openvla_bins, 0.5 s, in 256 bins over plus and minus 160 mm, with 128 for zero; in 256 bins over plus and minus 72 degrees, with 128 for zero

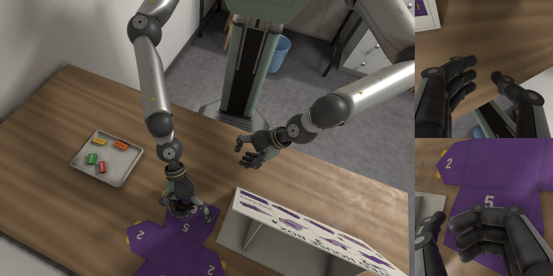R -62 251 726, 19 94 29, -93 8 36, 28, tips 0 -68 145, 23 -22 98, 0 -22 98, -23 -22 98. L 115 51 763, -51 31 80, -67 -73 -13, 20, tips 0 20 145, 23 -18 147, 0 -18 147, -23 -18 147. Camera 1577, 5 -51 -86

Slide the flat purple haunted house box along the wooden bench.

136 134 125 128 128 128 57 128 128 128 128 128 128 128 128 128 128 128 128 128 128 128 128 128 128 42 128 128 128 128 128 128 128 128 128 128 128 128
